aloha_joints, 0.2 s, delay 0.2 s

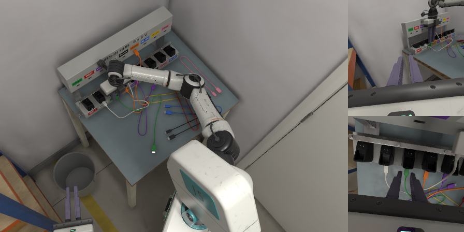R joints 55 52 -49 76 -116 93 44, 534 -422 861, 6 -4 -100, -49 -87 0, 24. L joints 43 57 -71 114 152 -4 85, 496 43 966, 51 -84 -17, -86 -51 -3, 16. Torso joints 376. Base. Camera 185 185 2254, 5 -40 -91, -93 -35 10
[0.758, 0.996, -1.246, 1.982, 2.648, -0.063, 1.481, 0.13, 0.963, 0.901, -0.857, 1.327, -2.028, 1.630, 0.775, 0.19, 0.376, 0.000, 0.000, 0.000]

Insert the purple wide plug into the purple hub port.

[0.759, 0.996, -1.248, 1.983, 2.648, -0.062, 1.481, 0.13, 0.988, 0.985, -0.810, 1.466, -1.974, 1.740, 0.913, 0.19, 0.376, 0.000, 0.000, 0.000]
